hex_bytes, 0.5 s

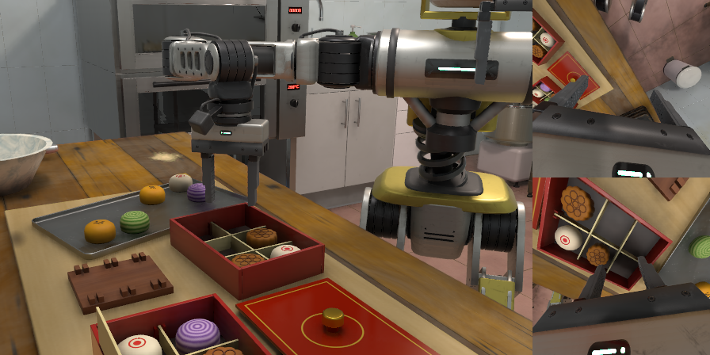R -53 284 813, 0 100 0, -98 0 20, 57. L 320 74 653, 0 100 0, 96 0 -28, 110. Base. Camera 386, 0 30 95, 100 -1 0

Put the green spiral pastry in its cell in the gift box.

716D938098008008007A3800800800800800800000800800800
